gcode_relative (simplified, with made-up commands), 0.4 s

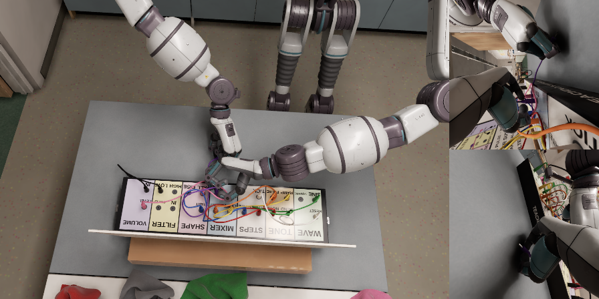R 500 -357 4, 30 -37 -88, 80 60 1, 0, tips 25 43 133, 27 70 135, 9 56 78. L 648 -358 97, 63 -57 -52, 60 79 -14, 4, tips 24 -41 133, 27 -76 135, 9 -54 93. Base. Camera 1025 -337 1194, -43 0 -90, -5 100 3

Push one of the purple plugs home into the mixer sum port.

T2 G91 G1 X0.8 Y-0.6 Z0.3 A0.0 B0.0 C0.0 S0.0
T2 M100 (thumb) -0.7 -6.2 -0.4
T2 M100 (index) 0.3 6.7 0.1
T2 M100 (middle) -1.0 0.0 0.0
